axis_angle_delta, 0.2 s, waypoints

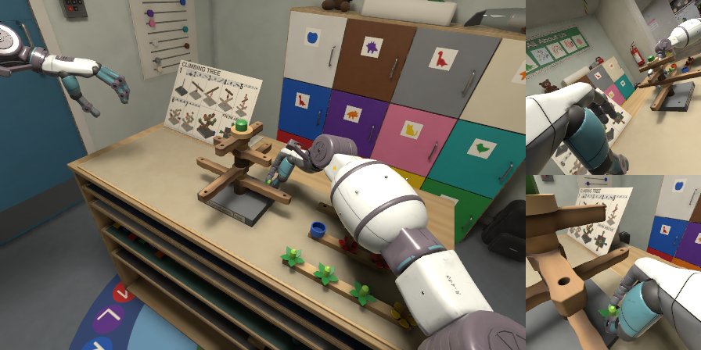R 879 -5 68, -25 43 -87, 87 49 -1, 11, tips 21 35 153, 23 79 155, 9 55 81. L 747 488 243, 30 -29 -91, -66 62 -42, 74, tips 22 -11 153, 34 -105 155, 9 -105 155. Base. Camera 277 -255 572, 73 34 -59, 46 -88 7

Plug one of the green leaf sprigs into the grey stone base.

right position: 0.0 0.0 0.1; rotation: -0.31 0.04 -0.95 0.4; gripper: 1.4; thumb: 0.0 -0.1 0.0; index: 0.0 0.2 0.0; middle: 0.0 0.0 0.5
left position: 0.0 0.1 0.0; rotation: -0.53 0.76 0.37 0.3; gripper: 7.3; thumb: 0.0 0.0 0.0; index: 0.0 0.0 0.0; middle: 0.1 0.1 0.0
base: 0.0 0.0 0.0
